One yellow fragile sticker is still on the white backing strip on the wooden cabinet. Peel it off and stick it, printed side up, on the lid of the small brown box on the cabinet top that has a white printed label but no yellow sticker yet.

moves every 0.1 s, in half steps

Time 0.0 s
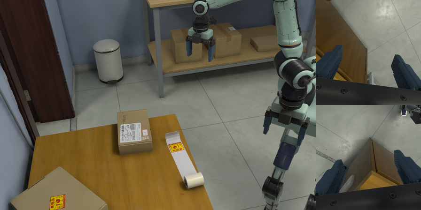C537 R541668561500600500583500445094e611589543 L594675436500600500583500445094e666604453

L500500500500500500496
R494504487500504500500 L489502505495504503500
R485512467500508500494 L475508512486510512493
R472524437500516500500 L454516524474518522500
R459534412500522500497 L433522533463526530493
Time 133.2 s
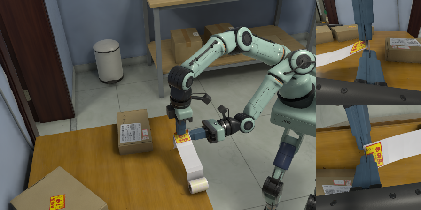C537 R514686459499600504528504404000e568624509 L518694461404500472472521594000e626647506

hold
hold
hold
hold
hold
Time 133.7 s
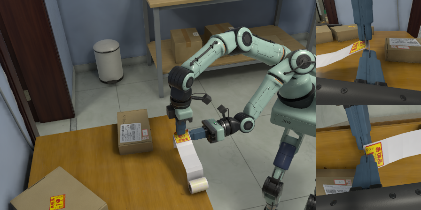C537 R514686459499600505528505404000e568624509 L518694461404500472472521594000e626647506

hold
hold
hold
hold
hold
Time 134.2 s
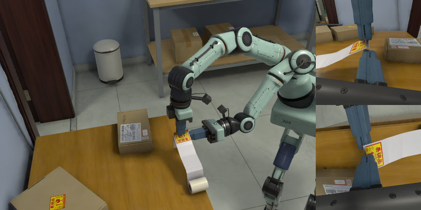C537 R514686459499600505528505404000e568624509 L518694461404500472473521594001e626647506

hold
hold
hold
hold
hold
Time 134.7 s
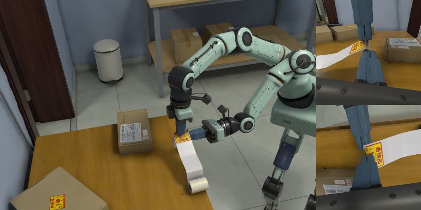C537 R514686459499600505528505404000e568624509 L518694461404500472473521594001e626647506

R498502501
R496502505
hold
R498500504500500500510 L498498504500502500500
R498502501500500500507
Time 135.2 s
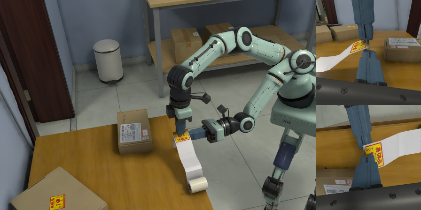C537 R514686459499600504528504404011e568624509 L517694462404501472473521594000e626647506

hold
R498502501
hold
R500504500
R500508500
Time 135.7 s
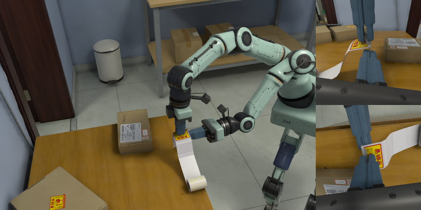C537 R513687459499600504528505404005e567624509 L517694462404501473473521594000e626647506

hold
L500498500
hold
hold
hold
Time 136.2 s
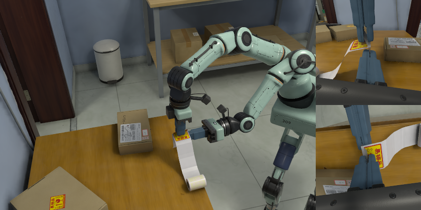C537 R513687459499600504528505404005e567624509 L517694462404501473474521594000e626647505

R499502503
R498502504500500500495
hold
hold
R500500500
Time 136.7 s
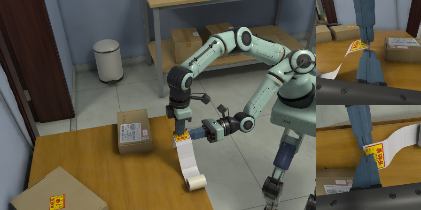C537 R513687460499600504528505404000e567624510 L517694461404501472473521594000e626647505

R500498500
hold
R500496500
hold
hold
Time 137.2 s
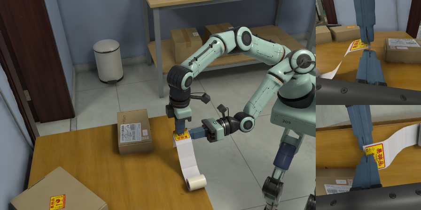C537 R513686460499600505528505404000e567624510 L517693462404500473473521594000e626647506

hold
hold
hold
hold
hold
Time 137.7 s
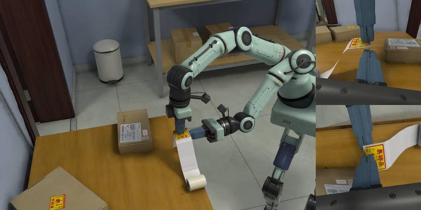C537 R513686460499600505528505404000e568624510 L517693461404500472473521594000e626647506

hold
hold
hold
hold
R499500503
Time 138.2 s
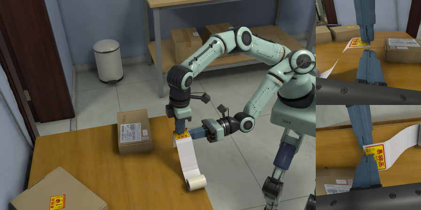C537 R513686460499600504528505404000e568624510 L517693461404500472473521594000e626647506

R498502508
R496502512
R496502515
R495502518
R495502518
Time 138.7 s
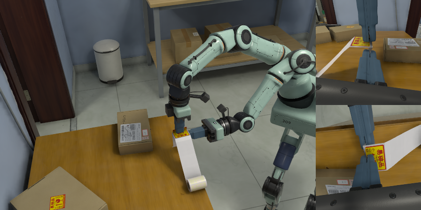C537 R513687462499600504528504404000e567623511 L517693462404501473474521594000e626647506

R494502516 L501500494500500500500
R496502512
hold
hold
hold
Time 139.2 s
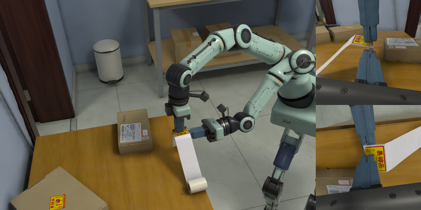C537 R513687463499600503527503404000e567623512 L517693463404500474474522594000e626647506

hold
hold
hold
hold
hold
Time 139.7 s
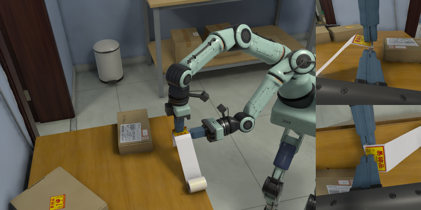C537 R513687463499600503527503404000e567623512 L517694463404500474474522594000e626647506

hold
hold
hold
hold
R498502501
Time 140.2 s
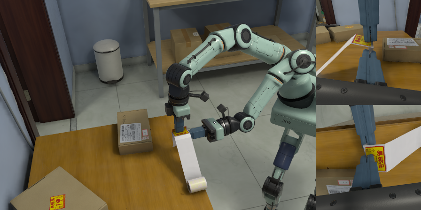C537 R513687463499600503527503404000e567623512 L517694463404500474474522594000e626647506

R501502494
R503500486
R503500483 L501498494500498500510
R504500488
L500500500500500500500
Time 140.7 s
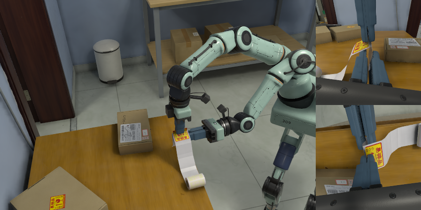C537 R513687460499600504528504404000e567624510 L517693461404501473473522594011e626647506

hold
L501500502
L509500503
L521500505500500500507
L534500504503500501500
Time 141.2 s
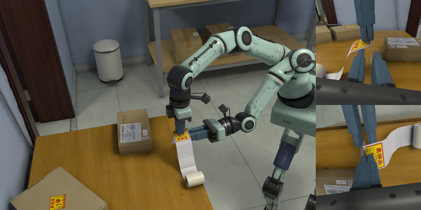C537 R513687460499600504528505404000e568624510 L519694462404501473474521594017e626646506

R501500497 L541502496504500502516
R502500492 L537506480506500505500
R504500485 L528508464510500508516
R506500477 L522510451513500508500
R509500470 L519512446513500508516
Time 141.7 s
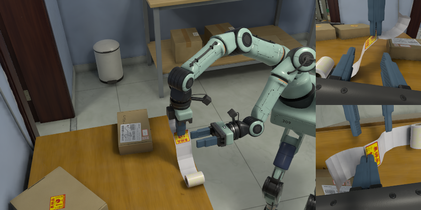C537 R514687458499600504528505404000e568625508 L526695457404499473473515595063e627644504

R510500464 L517512447513500508500e490520478
R511500463 L516512445514502510515e490534492
R512502460 L516512445514502510500e488542501
R510500464 L516512448513500508500e490540500
R508502473e495524482 L511508463509500506500e492528498
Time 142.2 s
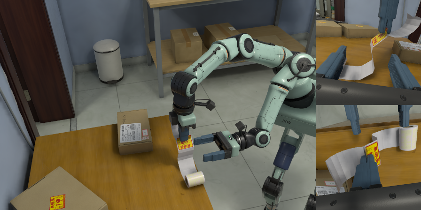C537 R516687450499600504528505404000e568628503 L529697446404495473473504596081e625649501

Re489522498
Re484520508
hold
Re482516512
hold
